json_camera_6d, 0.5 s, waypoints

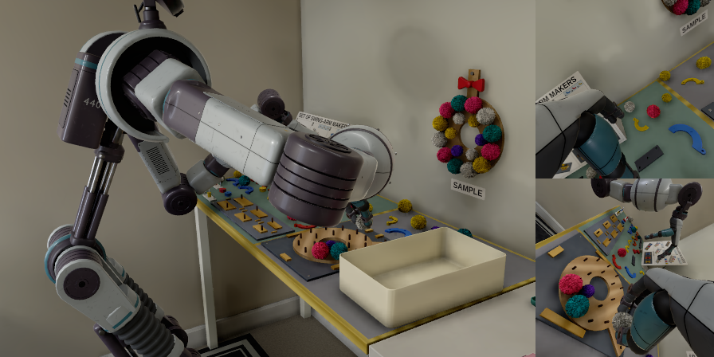R 250 104 1336, 39 83 39, -34 -26 90, 23, tips 21 37 152, 34 80 154, 9 81 154. L 133 -45 1737, 5 95 30, -89 17 -42, 119, tips 21 14 152, 30 -130 154, 6 -130 154. Base. Camera 620, -5 -96 -29
{"right": {"position": [0.250, 0.104, 1.336], "rotation": [-0.854, 0.488, -0.180, -0.339, -0.260, 0.904], "gripper": 0.023, "thumb": [0.021, 0.037, 0.152], "index": [0.034, 0.080, 0.154], "middle": [0.009, 0.081, 0.154]}, "left": {"position": [0.133, -0.045, 1.737], "rotation": [0.450, 0.246, -0.859, -0.892, 0.172, -0.418], "gripper": 0.119, "thumb": [0.021, 0.014, 0.152], "index": [0.030, -0.130, 0.154], "middle": [0.006, -0.130, 0.154]}, "base": [0.000, 0.000, 0.000]}

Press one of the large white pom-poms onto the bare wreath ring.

{"right": {"position": [0.233, 0.156, 1.346], "rotation": [-0.859, 0.481, -0.176, -0.331, -0.260, 0.907], "gripper": 0.008, "thumb": [0.022, 0.056, 0.146], "index": [0.033, 0.070, 0.151], "middle": [0.008, 0.072, 0.150]}, "left": {"position": [0.134, -0.045, 1.737], "rotation": [0.450, 0.247, -0.858, -0.892, 0.172, -0.418], "gripper": 0.119, "thumb": [0.021, 0.014, 0.152], "index": [0.030, -0.130, 0.154], "middle": [0.006, -0.130, 0.154]}, "base": [0.000, 0.000, 0.000]}
